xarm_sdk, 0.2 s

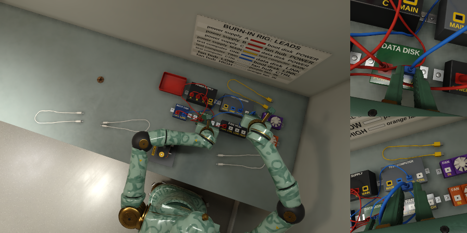R 690 -112 275, 57 -1 -82, -1 -100 0, 16. L 635 47 55, 56 3 -83, 3 -100 -2, 16. Base. Camera 386 154 1272, 18 6 -98, 34 -94 1
right.set_servo_cartesian([690.0, -112.1, 274.9, 180.0, -34.5, -0.5])
right.set_gripper_position(123)
left.set_servo_cartesian([634.7, 47.5, 55.4, -178.8, -33.8, 0.8])
left.set_gripper_position(122)
base.move(0.0, 0.0, 0.0)

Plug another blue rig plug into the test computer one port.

right.set_servo_cartesian([691.0, -111.8, 274.6, 180.0, -34.4, -0.5])
right.set_gripper_position(0)
left.set_servo_cartesian([635.4, 47.4, 46.3, -178.8, -32.7, 0.8])
left.set_gripper_position(0)
